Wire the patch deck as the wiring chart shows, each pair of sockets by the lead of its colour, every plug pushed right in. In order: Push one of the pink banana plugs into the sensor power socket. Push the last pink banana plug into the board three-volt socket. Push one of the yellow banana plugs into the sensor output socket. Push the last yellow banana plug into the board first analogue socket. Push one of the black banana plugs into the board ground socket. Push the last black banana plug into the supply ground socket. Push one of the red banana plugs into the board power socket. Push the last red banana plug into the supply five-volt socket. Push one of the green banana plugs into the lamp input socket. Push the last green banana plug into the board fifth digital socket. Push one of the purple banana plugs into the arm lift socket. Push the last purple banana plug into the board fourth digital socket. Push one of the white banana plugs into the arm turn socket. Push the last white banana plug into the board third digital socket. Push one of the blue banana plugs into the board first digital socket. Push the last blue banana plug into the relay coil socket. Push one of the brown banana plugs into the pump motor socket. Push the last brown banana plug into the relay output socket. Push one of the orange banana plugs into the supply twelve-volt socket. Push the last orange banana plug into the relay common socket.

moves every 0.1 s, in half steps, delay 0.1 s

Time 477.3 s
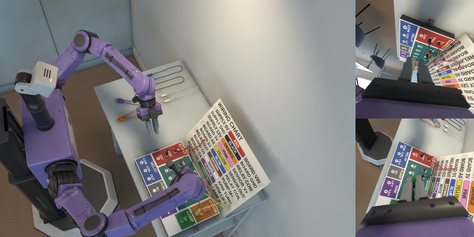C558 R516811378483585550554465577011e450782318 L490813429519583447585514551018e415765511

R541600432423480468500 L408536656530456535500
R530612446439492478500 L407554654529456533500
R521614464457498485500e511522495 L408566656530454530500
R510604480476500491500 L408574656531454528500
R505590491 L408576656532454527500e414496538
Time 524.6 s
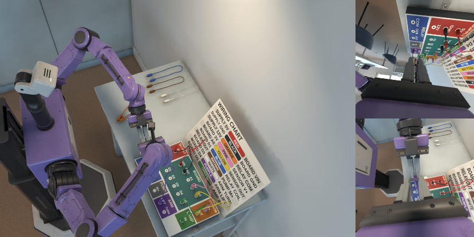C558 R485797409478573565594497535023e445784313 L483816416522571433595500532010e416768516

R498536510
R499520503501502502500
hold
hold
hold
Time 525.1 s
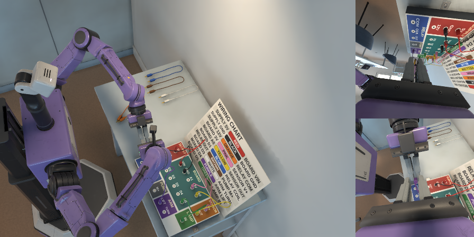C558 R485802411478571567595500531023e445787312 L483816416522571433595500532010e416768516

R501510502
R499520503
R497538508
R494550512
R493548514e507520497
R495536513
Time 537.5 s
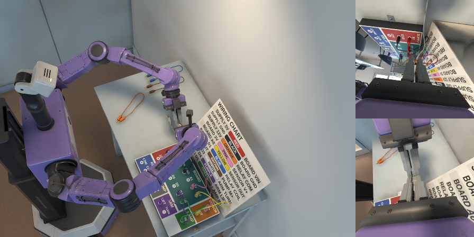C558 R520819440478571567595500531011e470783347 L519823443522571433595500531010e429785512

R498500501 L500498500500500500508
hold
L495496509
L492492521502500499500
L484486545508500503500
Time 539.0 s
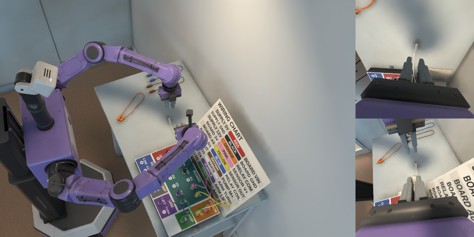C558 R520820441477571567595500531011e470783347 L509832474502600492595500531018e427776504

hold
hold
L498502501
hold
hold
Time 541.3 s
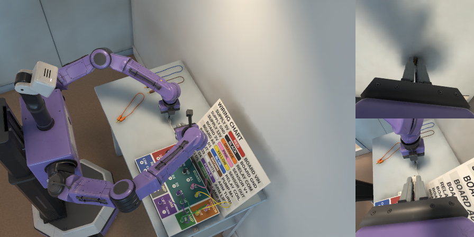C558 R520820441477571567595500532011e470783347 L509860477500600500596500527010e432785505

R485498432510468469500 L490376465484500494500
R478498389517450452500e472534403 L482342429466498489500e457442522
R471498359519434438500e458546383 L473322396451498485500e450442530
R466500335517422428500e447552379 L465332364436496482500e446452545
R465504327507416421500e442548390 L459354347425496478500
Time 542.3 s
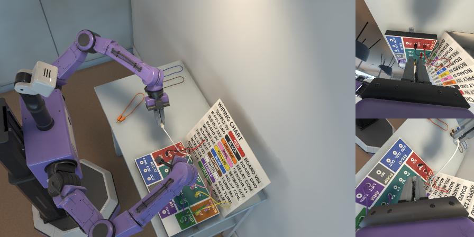C558 R510821391483585550519452586011e454795315 L498817438519580443595499531010e418771516

R475534320430440460500 L451496353
R479556348439464474500 L457500372
R485576383450482484500 L464502395
R491590429467494491500 L477502431
R496590464 L487502462
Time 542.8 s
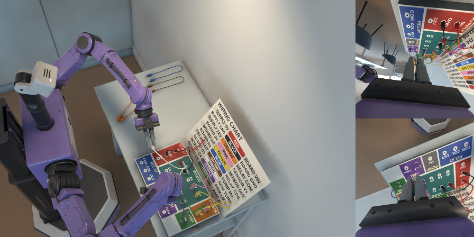C558 R505830357498600505472495596011e443804305 L489815409522571433595500531010e420767506

R498574487
R499550498
R500528500
hold
R500504500
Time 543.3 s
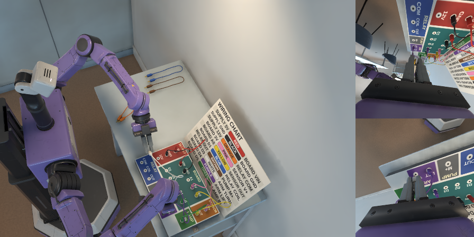C558 R504842354499600499472500596011e441807303 L488816406522571433595500531010e420767505

hold
hold
R498502501
R499506503
R500510504
R500514504
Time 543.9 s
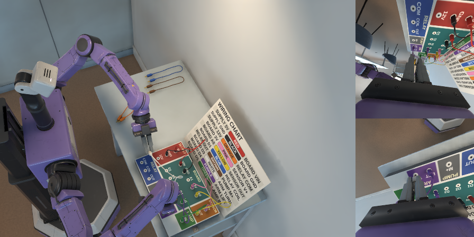C558 R504843354499600499472500596011e441808303 L488816406522571433595500531010e420767505

R502514504
R501516502
R500514500
R500516500
R500516500
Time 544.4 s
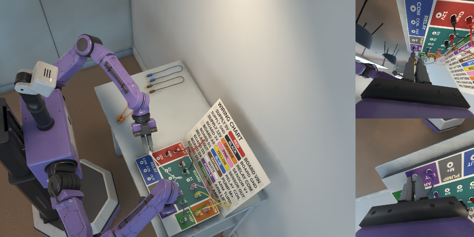C558 R505846355499600500472500596011e441808303 L488816406522571433595500531010e420767505

R500518500
R500518500
R500520500
R499522498
R499526498
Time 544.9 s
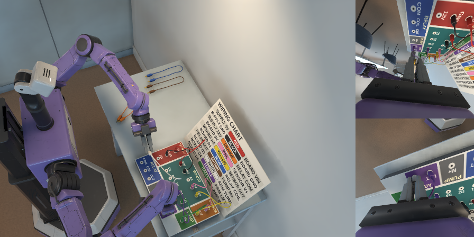C558 R505848355500600499472501596011e441809303 L487815406522571433595500531010e420767505

R499522498
hold
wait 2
R499510498
R499502498500500500500
R499500498 L504500498
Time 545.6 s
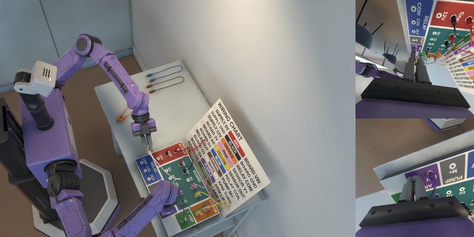C558 R505849355500600499472501596011e440809303 L487815406522571433595500531010e420767505

hold
hold
hold
hold
R500500500498500501514
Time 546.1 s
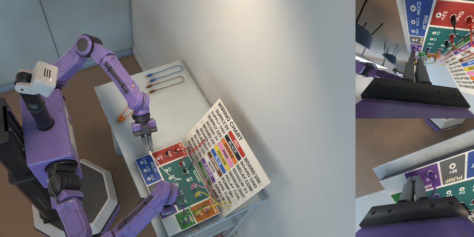C558 R505849355500600500472500596011e440809303 L488815406522571433595500531010e420767505

R500500500498500501512
hold
hold
R498498501
R498484501
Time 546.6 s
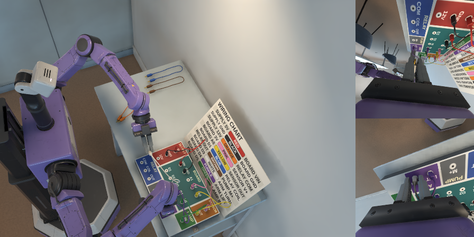C558 R505849354500600499472501596023e440809303 L488816406522571433595500531010e420767505

R498464501
R500426500
R500392500502500499500
R501366502504508500500
R499354503508516503500
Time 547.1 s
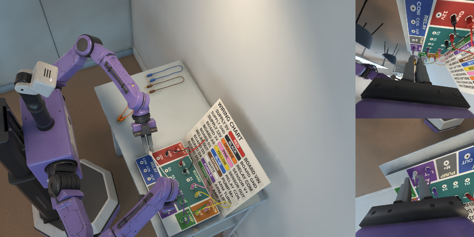C558 R505834354500600500473500596023e442805304 L488816406522571433595500531010e420767505

R497348508517536508500e518438525
R494344516524552513500
R489348532532570520500
R481358553534578526500
R472388577535584532500
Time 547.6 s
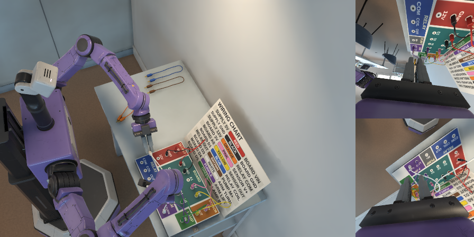C558 R504807357495599514502486599023e444794308 L488816406522571433595500531010e420767505

R466420598535584537500e500456520
R463456608533582542500e500482509
R463478613533580546500e500500500
R462492615531578552500e501506497
R462494615530576554500
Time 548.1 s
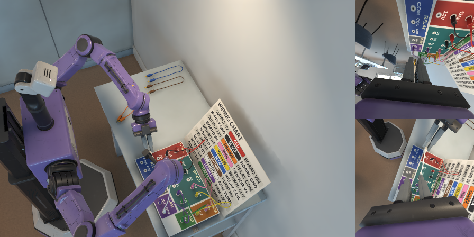C558 R497794376486590541559474576023e444785312 L488816406522571433595500531010e420767505

R463498613527572558500
R464506607525566557500
R471528589521552550500
R478548566516538539500
R487556539511522524500
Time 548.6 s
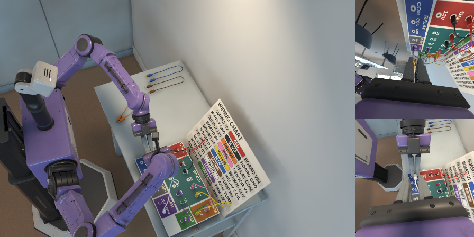C558 R490795397479575563592494538023e444786311 L488816406522571433595500531010e420767505

R493548519506512513500
R499532507
hold
hold
hold
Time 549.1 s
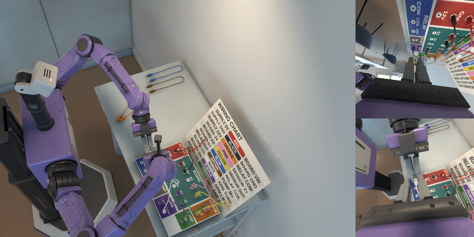C558 R489802401478571567595500531023e444790309 L488816406522571433595500531010e420767505

hold
R498510501
R499522503
R498542505
R497554508
R496550511501500502500
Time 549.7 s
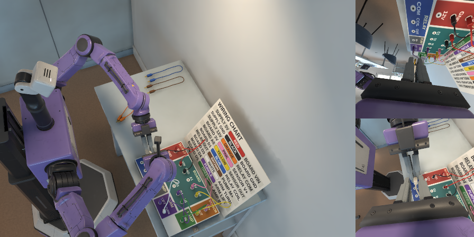C558 R489806401478571567595500531023e443792309 L488816406522571433595500531010e420767505

R496538511
R497520508
R498510505500500500478
hold
hold
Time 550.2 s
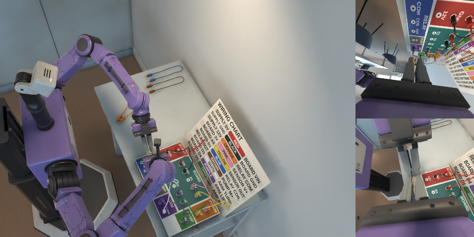C558 R489812403477570567595501531011e444794308 L488816406522571433595500531010e420767505

hold
L500498500499500498514
L500498500499500498508
hold
hold
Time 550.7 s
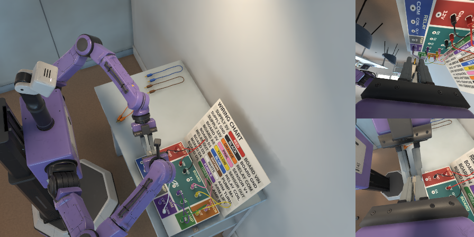C558 R488813403477570567595501531011e444794308 L488815406522571433595500531018e420767505

R500498500 L499500503
R504492494 L496496511
R508486485500498496500 L493492523
R522482472494490487500e505492506 L488486550501496506500
R539484462484482476500e512478516 L485482580503490512500
R561498451463478469500 L485486613506480522500
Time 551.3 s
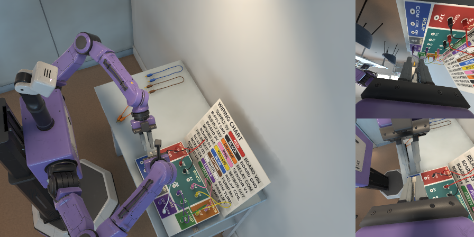C558 R490811400478572566594498534011e443794308 L487814410522571433595501532018e419766507

R579520447442478466500 L490492638510470531500
R592548441424486465500 L493500658512460541500
R597574439416492467500 L496502670515454546500
R589596440420498471500e538456562 L497506676518450547500
R575608449431500475500e537478551 L498506678520446546500
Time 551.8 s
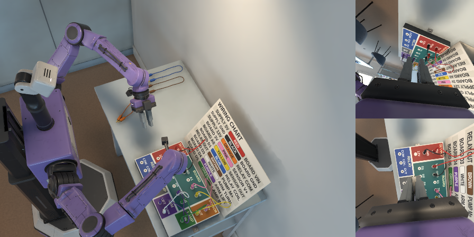C558 R506818389490595529588495547010e449782317 L485813438519580443583518554018e408763518

R551614463450500484500e534504530 L497512681520444543500
R531610477468500489500 L497520681520442542500
R515596489 L497534681521442539500e470498521
R506576495 L497546681522440536500e478502519
R502548499 L497556681522440534500
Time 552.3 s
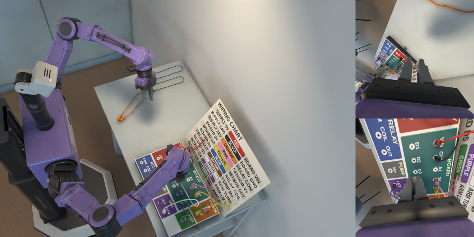C558 R515839383499600500588501547010e455781324 L485817473513591460549529582018e399761524

R500526500 L495562682523438531500
L496564683524438528500
L496566683526436527500
L496566683527436525500
L497566681528436522500e523516502
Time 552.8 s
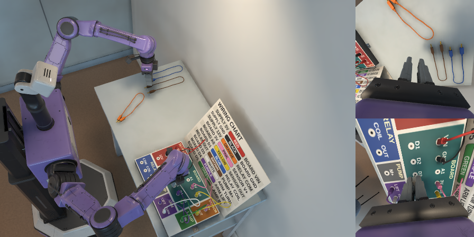C558 R515843383500600500588500547010e456783323 L484829509507597479505521598018e397762526

L497566676528438518500e527522505
L497562663527442514500e531526505
L496556632522452509500e529524504
L499546596517466508500
L498532556511480504500
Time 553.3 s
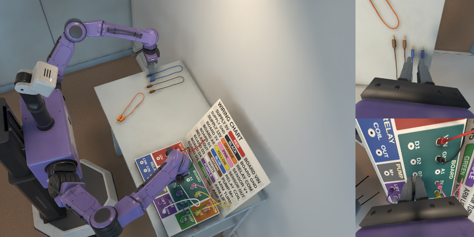C558 R515843383500600500588500547010e456783323 L484841540501600496466504594018e402766527

L500520529507490501500
hold
hold
L500500500
hold
hold
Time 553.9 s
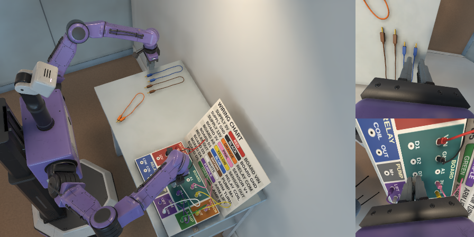C558 R515843383500600500588500547010e456783323 L484844545500600500460500592018e404768527

R500502500
R500506500
R501512502
R501514502
R501516502
R500514500
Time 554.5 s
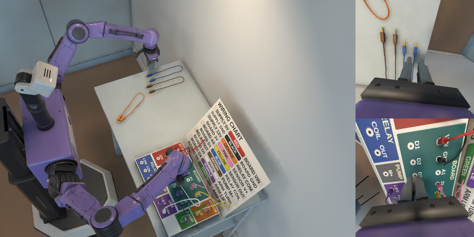C558 R515845383499600500588500547010e456784323 L484844545500600500460500592018e404768527

R500514500
R499514498
R500516500
R500518500
R500520500
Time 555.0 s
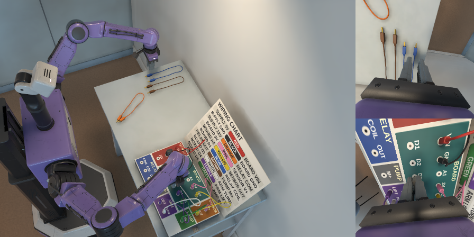C558 R515848383500600500588500547010e457784323 L484844545500600500460500592018e404768527

R500520500
R500524500
R500526500
hold
hold
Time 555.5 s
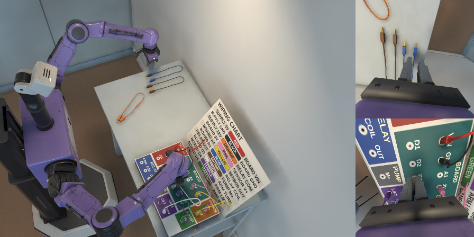C558 R515849383500600500588500547010e457785323 L483844545500600500460500592018e404768527

hold
R499510498
R497502499500500500500
hold
hold
hold
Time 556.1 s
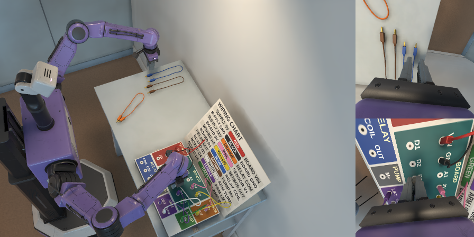C558 R515849383501600500588500547010e457785323 L484844545500600500460500592018e404768527

hold
hold
R500500500500500500500
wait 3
R500500500500500500514 L488514494500498500500
R500500500500500500512 L479532488500494500500
L468562484500492500500
L468582484500490500500
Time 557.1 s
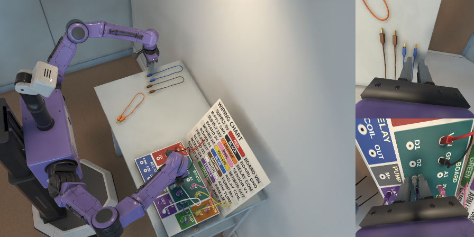C558 R515849383501600499588499547022e457785323 L482846545500600500459500591018e404767527

L475582490
R500500500 L487566495
L495538498
L497518499500500500482
hold
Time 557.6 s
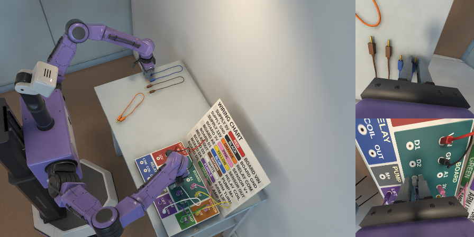C558 R515849383501600499588499547022e457785323 L478860543500600500455500589018e404769529

L500502500
hold
R500498500 L502498499
R500484500 L500484500
R498466501501500502500 L500462500
R498428501 L500420500499502498500e474478497
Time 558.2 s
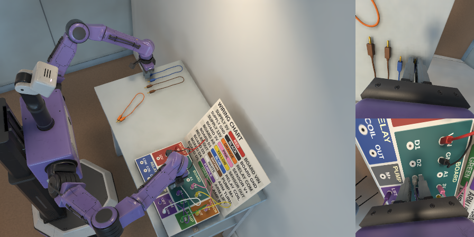C558 R515848383501600500588499547022e457784323 L478860543500600500455500589010e404769529

R497394499 L500382500498506496500e462470494
R498378501 L501346502498518490500e446466499
R497384499 L503328505499534483500e437468503
R498416501 L502328510499554474500e424480518
R500450500 L503342516499570465500
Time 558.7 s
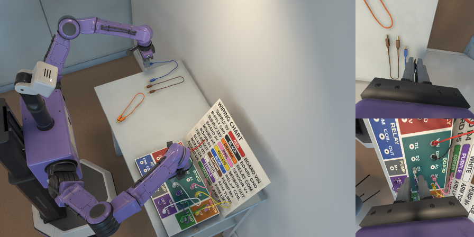C558 R515828383500600500588500547022e454778325 L479834543506600499465503594010e396763528

R500478500 L502380523503580459500
L504418527507584455500
L502456528513584452500
L502478528518582449500
L502488528523580450500
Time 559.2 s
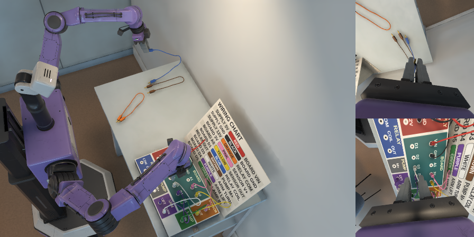C558 R515824383500600500588500547022e453775327 L479814548532594492520501598010e380765537

L502492528529578449500e431592570
L503482525533576447500e439610568
L501468526536572445500e450622563
L500442529540568444500e460606546
L498420529542562445500e469574528
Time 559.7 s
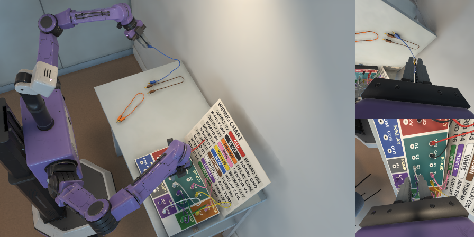C558 R515824383500600500588500547022e453775327 L480809553560578485564464568010e366788552

L499394525540552453500e483532510
L498378519533540462500
L499368512521526475500
L500366504
L498366496505506496500
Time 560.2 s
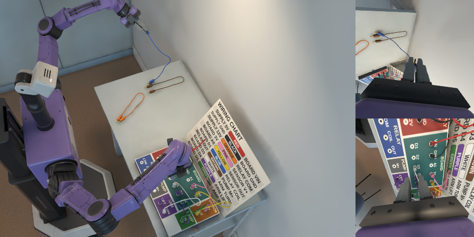C558 R515824383500600500588500547022e453776327 L479789557573565482566437540010e364790553

L496366486500502500500
L490368469496504506500
L483370450492504511500
L475370428487508515500
L467370407483510521500
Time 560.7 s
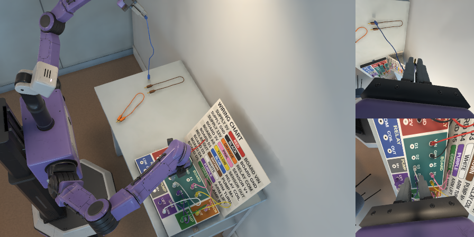C558 R515824383500600500588500547022e453776327 L478763553571567478569439539010e371776546

L460370386479512525500
L453374372476514529500
L450386362474516530500
L449402358472516531500
L450428360472516531500
